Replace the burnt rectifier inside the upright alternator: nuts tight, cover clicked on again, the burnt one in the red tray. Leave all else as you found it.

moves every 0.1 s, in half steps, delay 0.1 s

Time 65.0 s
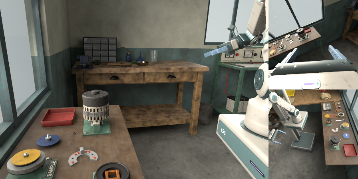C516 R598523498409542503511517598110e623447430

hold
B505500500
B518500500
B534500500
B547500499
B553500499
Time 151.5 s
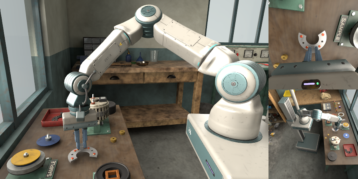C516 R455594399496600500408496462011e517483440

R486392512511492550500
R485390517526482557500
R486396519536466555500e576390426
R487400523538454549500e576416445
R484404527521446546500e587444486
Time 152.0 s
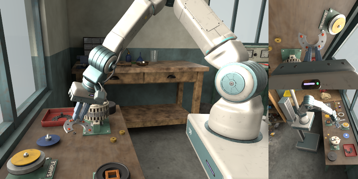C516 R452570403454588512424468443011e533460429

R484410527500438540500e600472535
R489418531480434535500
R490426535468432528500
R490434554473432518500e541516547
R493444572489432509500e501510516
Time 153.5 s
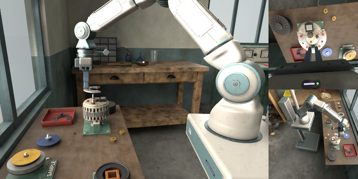C516 R450558452499600499519499402011e528461425

R497528502
R500510500
hold
hold
hold
R500502500
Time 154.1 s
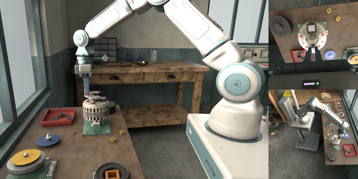C516 R449564453500600500519500402011e524465427

R502504499500498500500
R502508499
R502508499
R502510499
R500510500
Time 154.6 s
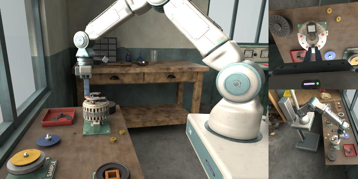C516 R450565453500600500520500402011e524466427

R500510500
R500508500
R500508500
R500510500
R500510500
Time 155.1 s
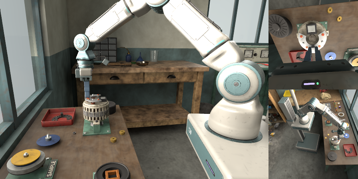C516 R450568453500600500520500402011e523466428

R500510500
R500508500
R500510500
hold
R500500500
hold
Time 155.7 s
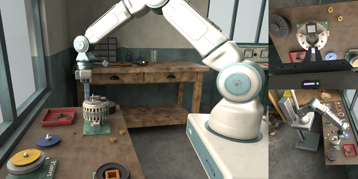C516 R450569453501600500519500402011e522467428

hold
hold
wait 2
R500500500500500500531
hold
hold
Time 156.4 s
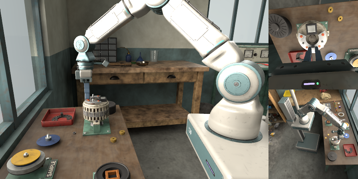C516 R450569453500600500520500402026e522467428

hold
R502492499
R502472499
R509452496501504502500
R533448485501510502500
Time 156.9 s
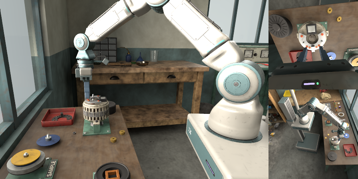C516 R450566453500600500519500402042e523466427

R563456473500516500500
R592476458500522500500
R608502453500526500500
R611532450500526500500
R603558456499526498500
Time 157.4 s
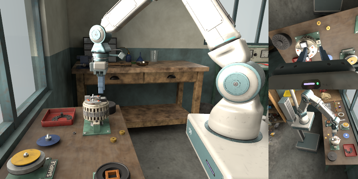C516 R473561443499600501500501400042e539450417

R587582464499524498500
R568600472499520498500
R549612480500512500500
R532610486
R516594492
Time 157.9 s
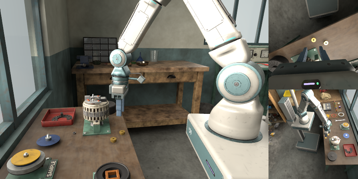C516 R489584436499600501485500401042e537451417

R506568498
R500536500
R500510500
hold
hold
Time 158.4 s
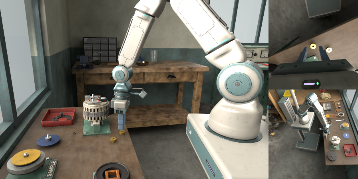C516 R490595435499600501485501401042e529458421

R500520500499500498500
R500540500
R498546501499502498500
R498534501
R500518500
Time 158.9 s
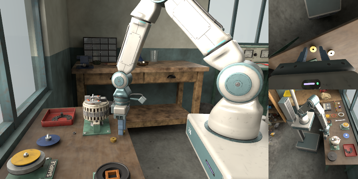C516 R490603435501600500485500401042e524462423

hold
hold
hold
R500500500500500500460
R500500500500500500460
R500500500500500500460
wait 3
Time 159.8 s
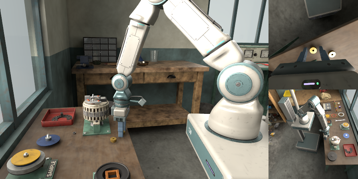C516 R490604435500600500485500401027e523464423

R502500499500500500473
hold
R500484500
R498454501
R497422502
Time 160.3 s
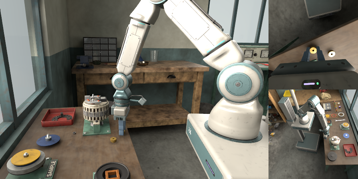C516 R490600435500600500485500401022e525461422

R494402502
R491406501500490500500
R492426503500476500500
R491442504499452498500
R489448505499424498500
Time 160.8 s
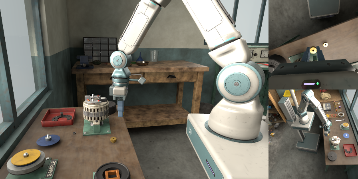C516 R488579436500600500502500400022e539451418

R484448505500402500500e540488521
R482446505498390501500e539492522
R477446508498386501500e532496522
R471448510500386500500
R464452512500386500500
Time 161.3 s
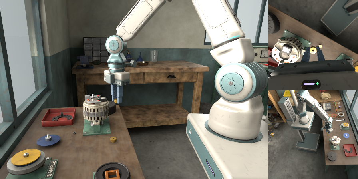C516 R483565438500600500583499444022e547449423

R460458512500384500500
R455468515498384501500
R449476517498386501500
R444488518500386500500
R442498517501386502500
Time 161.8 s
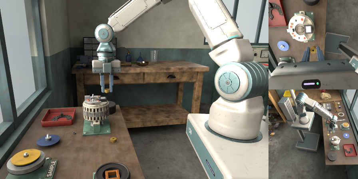C516 R472558441501600499595500532022e547453430

R444510518499386503500e475554560
R449518517498388501500e473560561
R457524514500398500500
R466526510501416502500
R479520504501442502500
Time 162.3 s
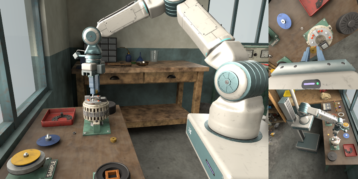C516 R459562445501600500528500596022e540466444

R492510503
hold
R502498499500500500500
hold
R500500500
R500502500
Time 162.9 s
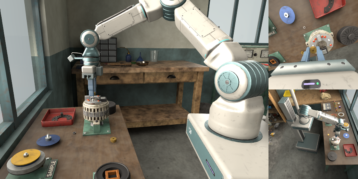C516 R457564446500600500510500600022e538470447

R500504500
R500506500
R500508500
R500510500
R500510500
